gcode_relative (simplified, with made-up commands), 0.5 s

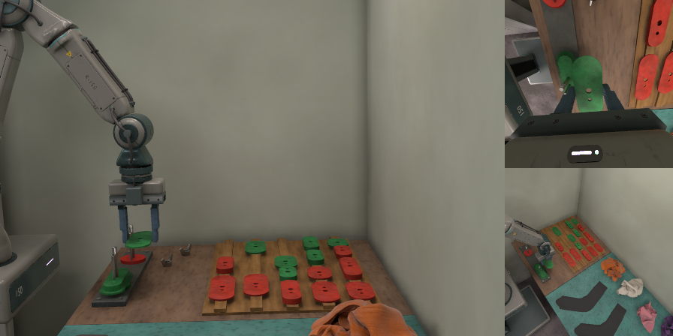R 403 27 123, 0 0 -100, 100 0 0, 51. Base. Camera 655 -1321 478, -1 99 -16, 100 0 -3

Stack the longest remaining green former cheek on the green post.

G91 G1 X-47.3 Y-1.0 Z-4.0 A-0.2 B0.5 C-0.4 S41.6
